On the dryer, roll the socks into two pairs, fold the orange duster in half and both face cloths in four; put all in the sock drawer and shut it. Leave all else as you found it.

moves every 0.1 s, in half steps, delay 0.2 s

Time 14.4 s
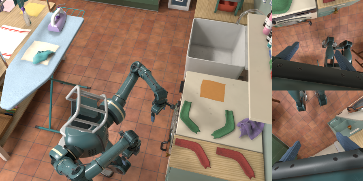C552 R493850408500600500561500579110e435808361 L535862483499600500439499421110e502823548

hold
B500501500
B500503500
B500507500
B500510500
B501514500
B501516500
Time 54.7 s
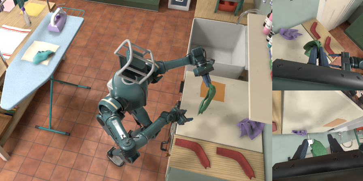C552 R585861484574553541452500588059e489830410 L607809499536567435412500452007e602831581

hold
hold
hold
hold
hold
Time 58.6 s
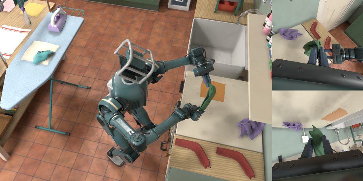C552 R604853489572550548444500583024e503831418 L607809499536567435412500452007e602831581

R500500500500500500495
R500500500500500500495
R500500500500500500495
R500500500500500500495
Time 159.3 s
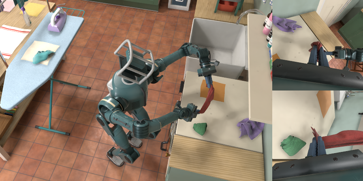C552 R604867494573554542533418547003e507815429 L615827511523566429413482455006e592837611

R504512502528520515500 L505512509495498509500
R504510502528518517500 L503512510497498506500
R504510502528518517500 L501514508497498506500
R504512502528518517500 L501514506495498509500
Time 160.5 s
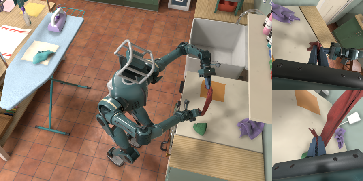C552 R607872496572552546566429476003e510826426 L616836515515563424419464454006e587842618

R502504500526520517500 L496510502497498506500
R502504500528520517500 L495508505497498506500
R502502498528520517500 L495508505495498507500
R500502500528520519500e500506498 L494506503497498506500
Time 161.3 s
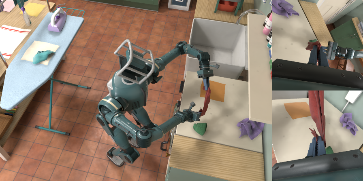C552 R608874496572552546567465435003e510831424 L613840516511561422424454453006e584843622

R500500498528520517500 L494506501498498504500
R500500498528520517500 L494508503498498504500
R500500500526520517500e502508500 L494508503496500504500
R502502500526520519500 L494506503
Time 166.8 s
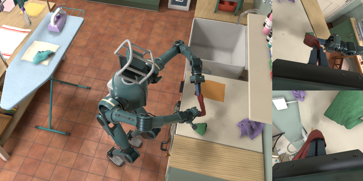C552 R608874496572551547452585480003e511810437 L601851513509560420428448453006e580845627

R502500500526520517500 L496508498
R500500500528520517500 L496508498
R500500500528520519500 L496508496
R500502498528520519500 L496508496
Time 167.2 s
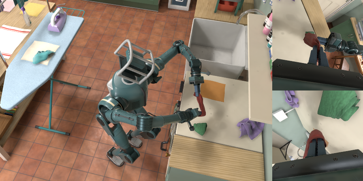C552 R608874496572551547440580505003e511810437 L600853513509559420428448453006e579845627

R500502500526520517500 L496508498
R500500500526520517500 L496508498500498500500
R500500500528520519500 L496508498
R500500498528522519500 L496508496
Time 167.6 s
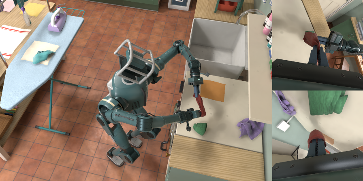C552 R608874496572551547432568529003e511810437 L599855512509560420428448453006e579846627

R500500498528522519500 L496508496
R500500500526518517500 L496508496
R502500500522516514500 L496506498
R502500498517512510500 L498504498
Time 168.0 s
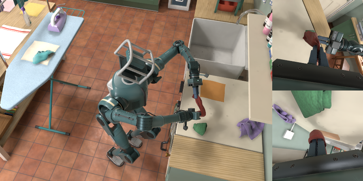C552 R608874496572551547430550552003e511810437 L599857512510560420429448453006e579846627

hold
R500502498502502502500
R500502500
hold
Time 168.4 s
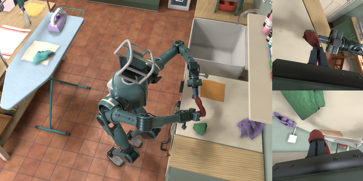C552 R608874496572551547431543559003e511810437 L598857511510560420429448453006e579846627

hold
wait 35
R500500500506504503500 L500502500
R500500500513508509500 L500504498
R500500500520514512500 L498506498
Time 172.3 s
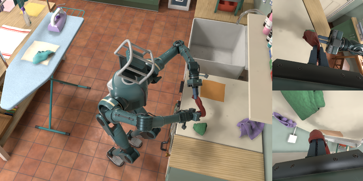C552 R608874496572551547431543559003e511810437 L598857511510560420429448453006e579846627

R500500500522518516500 L498508498
R500500500524518517500 L498508498
R502500500526518517500 L500508496
R502500498526518517500 L499508494
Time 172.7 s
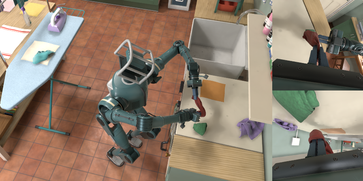C552 R608874496572551547435527571003e511810437 L598859511510560420429448453006e580846627

R500500498526518517500 L500508496
R500500500524520517500 L498508496
R500500500524520517500 L498508496
R500500500526518515500 L500510496
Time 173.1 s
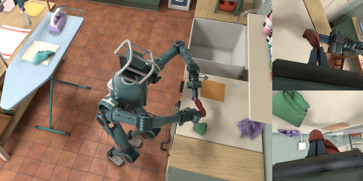C552 R608874496572551547443504582003e511810437 L598861510509559420429448453006e580846626

R500500500526518515500 L500508496
R500500500526518517500 L500508496
R500500500524518517500 L502506496
R500500500526518517500 L501508494
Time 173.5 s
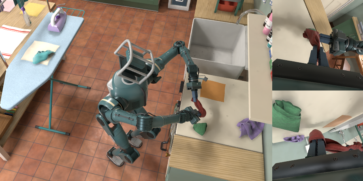C552 R608874496572551547455482588003e511810437 L597863509509560420429448453006e581846626

R500500500526518517500 L501508492
R500500500526520515500 L501508492
R500500500524520515500 L503508492
R500500500524518517500 L503508492
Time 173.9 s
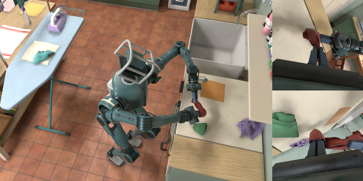C552 R608874496572552547471461587003e511810437 L598864507509559420429448453006e582846625

R500500500524516515500 L503508492
R500500500522514512500 L501506494
R500500500515512510500 L501506494
R500500500513510511500 L499512494
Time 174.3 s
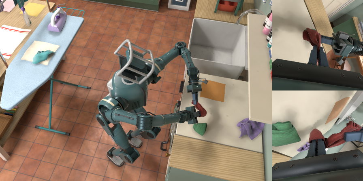C552 R608874496572552547487444582003e511810437 L598866506509559420429448453006e583847623

R500500500513510509500 L497518494
R500500500513510509500 L495520491
R500500500513510509500 L495518489
R500500500513510509500 L495518489
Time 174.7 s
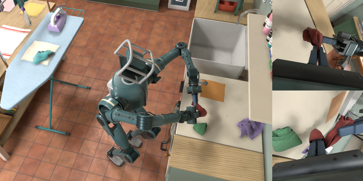C552 R608874496572552547497435576003e511809438 L598869504509559420429448453006e584847623

R500500500515510508500 L497516488
R500500500513508509500 L499512490
R500500500511508507500 L499508492e507496495
L500504496e505496495
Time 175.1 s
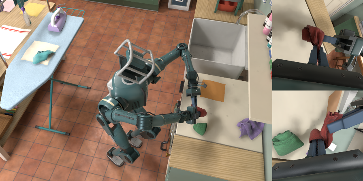C552 R608874496572552547507428569003e511809438 L597872502509559420429448453006e586848621

Le504498498
L500502500
hold
R500500500502500502500
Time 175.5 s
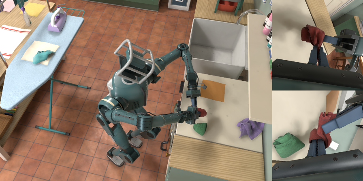C552 R608874496572552547510426566003e511809438 L597873501509559420429448453006e586847620

R500500500504502504500 L502500502
R500500500507506505500 L504502504
R500500500511510507500 L506502503502502500500
R500500500515512508500 L509504505
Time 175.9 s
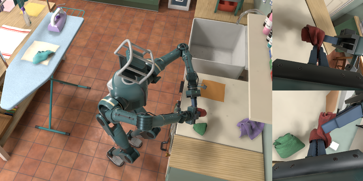C552 R608874496571552547512425565003e511809438 L597873501509559420429448453006e586847621

R502500498519512510500 L511504505
R502500498520514512500 L513504507
R500500498518514512500 L513504507
R500500500518512512500 L511504507
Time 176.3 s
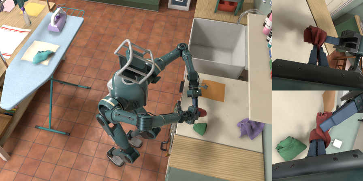C552 R608874496572551547522419555003e511810437 L599874502509560420428448453006e585848621

R500500500513510509500 L507504505
R500498498509506505500 L504504504
R500498500506504503500 L502502502
hold
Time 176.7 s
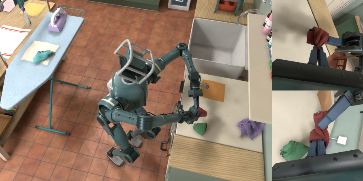C552 R608874496572552547532416544003e511809438 L601874503509560420428448453006e585848622

hold
R500498498500500500500
hold
hold
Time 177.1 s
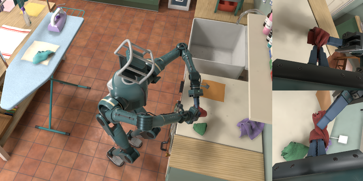C552 R608874496572552547534416542003e511809438 L602874503509560420428448453006e585848622

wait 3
L500502502500500498536
hold
hold
L500498500
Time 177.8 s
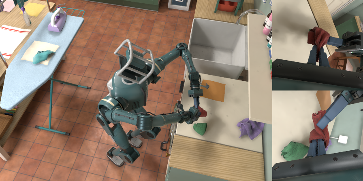C552 R608874496572552547534416542003e511809438 L602875503509560420428449453017e584848622

hold
hold
hold
hold
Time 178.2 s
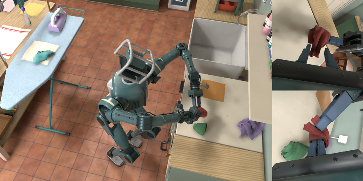C552 R608874496572552547534416542003e511809438 L602875503509560420428449453042e584848622

hold
hold
hold
hold
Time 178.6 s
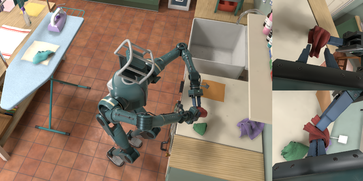C552 R608874496572552547534416542003e511809438 L602875503509560420428449453042e584848622

hold
hold
L501492510500500502518
L503482524
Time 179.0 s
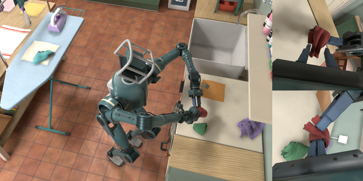C552 R608874496572552547534416542003e511809438 L602875503509560420428449453042e584848622

L506470538
L507464543
L509464539502498502500
L507472529503496508500
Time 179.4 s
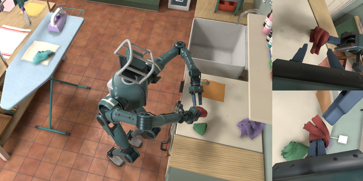C552 R608874496572552547534416542003e511809438 L603869510509560420428448453060e579847627

L510480519508490515500
L515484510513484521500
L521488504515482524500
L527490503515480524500
